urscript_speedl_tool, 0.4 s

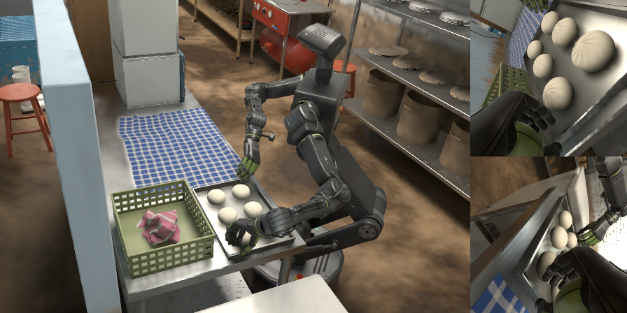R 88 955 1335, -53 82 -24, 39 -2 -92, 26, tips 15 28 124, 21 68 125, 4 69 125, -13 70 122, -27 72 109. L 80 961 942, -33 93 -14, 40 0 -92, 26, tips 15 -28 124, 21 -68 125, 4 -69 125, -13 -70 122, -28 -72 110. Camera 1804, 4 55 84, 100 -7 0

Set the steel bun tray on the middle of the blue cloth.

speedl(in_tool([0.032, 0.003, 0.038, 0.00, 0.00, 0.00]), a=5) # right
rq_move(178) # right
set_thumb([-0.001, -0.009, 0.000]) # right
set_index([0.000, 0.003, 0.000]) # right
set_middle([0.000, 0.000, 0.000]) # right
set_ring([0.000, 0.000, 0.000]) # right
set_little([0.000, 0.000, 0.000]) # right
speedl(in_tool([0.020, 0.001, 0.044, 0.00, 0.00, 0.00]), a=5) # left
rq_move(177) # left
set_thumb([0.000, 0.002, 0.000]) # left
set_index([0.000, 0.000, 0.000]) # left
set_middle([0.000, 0.000, 0.000]) # left
set_ring([0.000, 0.000, 0.000]) # left
set_little([0.000, 0.000, 0.000]) # left
